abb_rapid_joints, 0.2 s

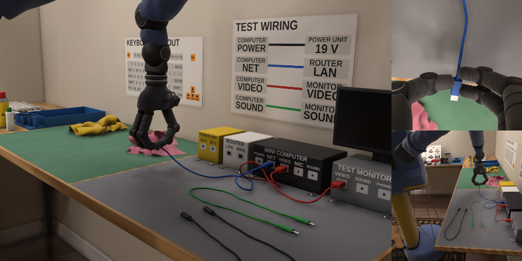R joints -55 139 42 124 -56 9 5, 633 -259 65, 1 1 -100, -94 34 0, 6, tips 0 -15 158, 15 11 159, -15 15 160. Torso joints 655. Base. Camera -323 -850 345, 88 43 -20, 44 -90 1
MoveAbsJ [-55.1,139.4,42.2,124.2,-56.2,8.6,5.1], vmax, fine, tool0;
g_MoveTo 5.9;
Set_thumb [0.0,-15.4,158.4];
Set_index [15.2,11.3,159.2];
Set_middle [-15.2,14.7,160.4];
Set_torso [655.1];
Set_base [0.0,0.0,0.0];

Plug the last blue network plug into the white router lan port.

MoveAbsJ [-54.3,136.4,41.7,123.0,-58.3,8.9,19.2], vmax, fine, tool0;
g_MoveTo 0.0;
Set_thumb [0.0,4.3,145.3];
Set_index [15.2,-3.4,150.3];
Set_middle [-15.2,-3.8,150.2];
Set_torso [653.9];
